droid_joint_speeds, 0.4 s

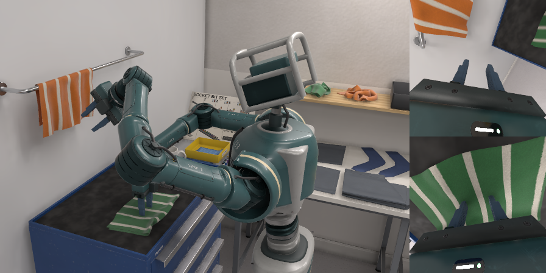R joints 91 10 -104 83 -87 76 69, 465 6 174, -1 0 -100, 6 -100 0, 49. L joints 133 49 -95 107 -97 81 149, 516 205 564, 76 0 -65, -65 1 -76, 40. Torso joints 480. Base. Camera -194 1126 973, 34 -86 -37, -93 -37 2

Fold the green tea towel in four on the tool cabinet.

[0.00, 0.00, 0.00, 0.00, 0.00, 0.00, 0.00, 0.64, 0.00, 0.00, 0.00, 0.00, 0.00, 0.00, 0.00, 0.64, 0.000, 0.000, 0.000, 0.000]
